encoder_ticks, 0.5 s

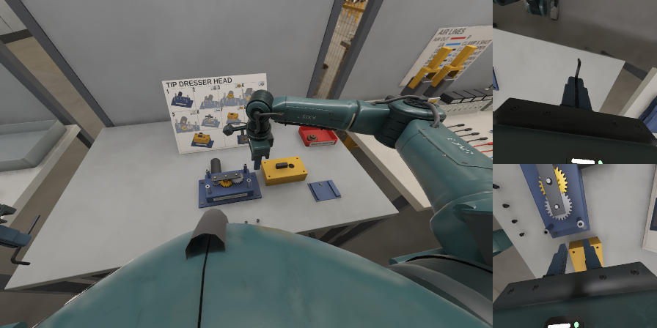R joints 78 32 -87 98 -100 87 -24, 459 -107 973, 0 1 -100, 100 0 0, 31. L joints 91 103 -89 129 -89 91 -154, 276 423 1048, 0 -1 -100, -1 100 -1, 4. Torso joints 475. Base. Head -10 50. Camera 105 -13 1398, 63 -11 -77, -17 -99 0
2939,2409,1056,3160,908,3042,1771,31,3080,3223,1032,3515,1037,3086,295,4,475,0,0,2048,1935,2617

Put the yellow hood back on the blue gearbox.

2928,2573,1066,3157,919,3019,1606,31,3080,3223,1032,3515,1036,3087,296,0,475,0,0,2048,1934,2616
